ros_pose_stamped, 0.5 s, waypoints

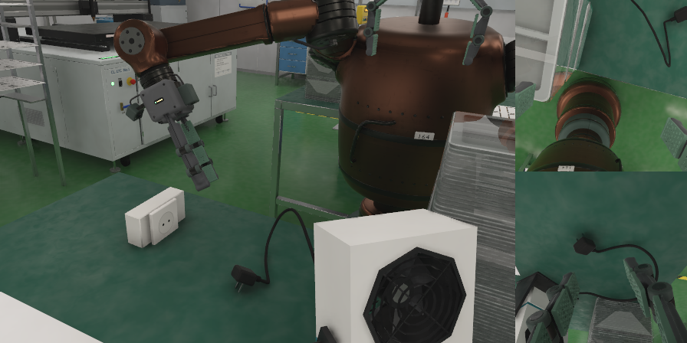R 670 -280 955, 3 53 -85, -91 -33 -24, 57. L 510 38 1180, 0 0 -100, 0 -100 0, 138. Camera 1225 114 1269, -81 -41 -41, -47 88 3
right_pose: {position: {x: 0.6700, y: -0.2803, z: 0.9545}, orientation: {x: -0.806, y: 0.525, z: 0.135, w: 0.239}}
right_gripper: {position: 0.0568}
left_pose: {position: {x: 0.5104, y: 0.0381, z: 1.1804}, orientation: {x: 1.000, y: 0.000, z: 0.000, w: 0.000}}
left_gripper: {position: 0.1380}

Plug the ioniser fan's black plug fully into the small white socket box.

right_pose: {position: {x: 0.7260, y: -0.1945, z: 0.8504}, orientation: {x: -0.893, y: 0.285, z: 0.250, w: 0.242}}
left_pose: {position: {x: 0.5106, y: 0.0381, z: 1.1803}, orientation: {x: 1.000, y: 0.000, z: 0.000, w: 0.000}}
